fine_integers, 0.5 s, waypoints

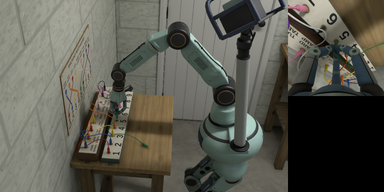R 516 0 89, 7 0 -100, -33 94 -3, 2, tips 0 -12 148, 7 1 145, -5 4 145. Base. Camera 253 1469 1239, 7 -82 -57, -100 -9 2
51593,-46,8905,-5237,30304,-230,161,0,-1211,14754,715,126,14503,-549,441,14527,0,0,0

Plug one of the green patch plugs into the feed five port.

51911,361,8000,-5209,30402,-198,0,0,-627,14475,367,-1,14336,-95,52,14208,13,-1,0
